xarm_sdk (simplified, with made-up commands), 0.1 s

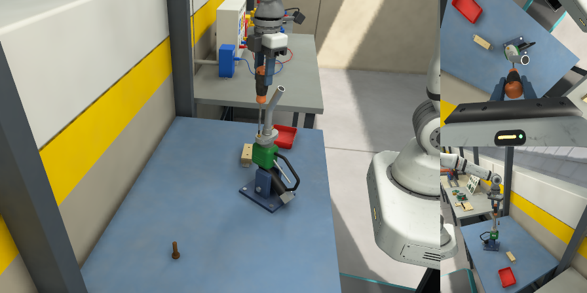R 494 -33 402, 0 0 -100, -69 73 0, 33. Base. Camera 383 816 744, 22 -81 -55, -97 -26 0
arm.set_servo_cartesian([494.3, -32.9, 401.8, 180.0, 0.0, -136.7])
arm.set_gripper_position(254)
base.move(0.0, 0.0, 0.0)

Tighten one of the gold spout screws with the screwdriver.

arm.set_servo_cartesian([494.8, -33.8, 401.6, 180.0, 0.0, -105.7])
arm.set_gripper_position(179)
base.move(0.2, 0.0, 0.0)
